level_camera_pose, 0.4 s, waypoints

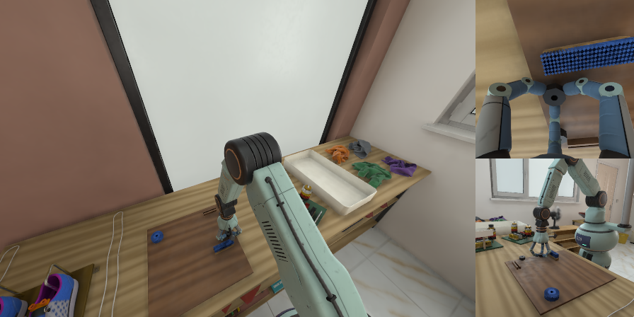R -47 766 428, 0 100 -1, -97 1 24, 30, tips 0 -23 133, 20 11 133, -19 11 133. Base. Camera 780, 0 58 81, 100 0 0
R488691357500600499403501524030t500500500i500500500m500500500 B500500500

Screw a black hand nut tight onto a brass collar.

R490687358501600499403501523013t500506496i490494493m510494493
